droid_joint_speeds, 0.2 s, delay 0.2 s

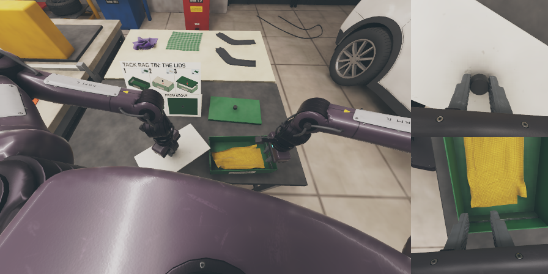R joints 95 49 -116 117 -68 -7 50, 390 -194 134, 0 0 -100, 96 28 0, 30. L joints 97 60 -122 133 -68 -16 54, 306 221 132, 1 0 -100, 96 -27 1, 25. Torso joints 814. Base. Head 15 62. Camera 118 18 706, 45 12 -88, 25 -97 0

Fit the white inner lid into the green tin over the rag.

[0.00, 0.00, 0.00, 0.01, 0.00, 0.00, 0.01, 0.73, 0.00, 0.01, 0.00, 0.00, 0.00, 0.00, 0.00, 1.00, 0.000, 0.033, -0.054, -0.37, 0.00, 0.00]
